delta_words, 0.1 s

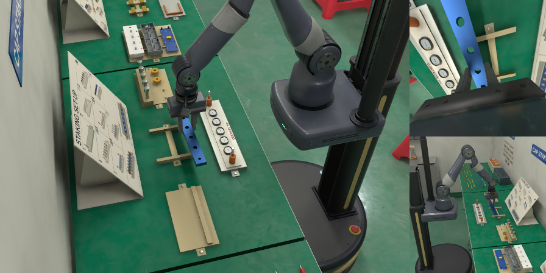R -57 1044 1080, -1 100 0, -96 -1 -29, 32. Base. Camera 1925, 0 71 71, 100 0 0

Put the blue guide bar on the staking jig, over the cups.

R right 33 up 24 away 14 cw 1 close 32 B500500500
